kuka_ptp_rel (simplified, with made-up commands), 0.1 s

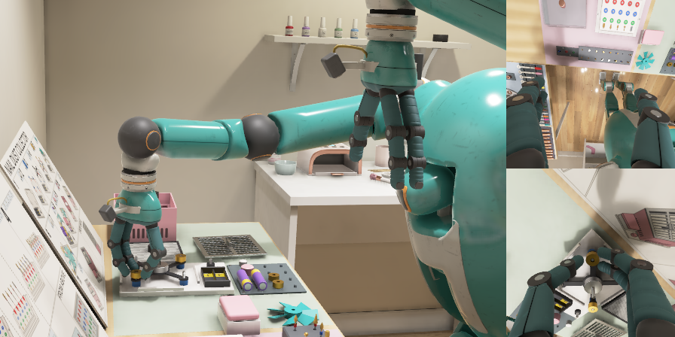R joints 94 29 -49 54 65 -98 86, 636 -106 45, 0 -1 -100, 68 -74 1, 20, tips 0 -19 145, 12 18 146, -12 18 146. L joints 115 94 -56 114 -60 111 -35, 383 302 318, 0 0 -100, 0 -100 0, 126, tips 0 75 145, 12 -74 147, -12 -74 147. Torso joints 420. Base. Camera 746 1070 481, -25 -95 -21, -97 25 4

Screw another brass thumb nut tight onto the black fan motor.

R: PTP_REL {A1 0.25, A2 0.21, A3 -0.66, A4 0.06, A5 0.61, A6 0.23, A7 -11.58}
R: GRIP(20.8)
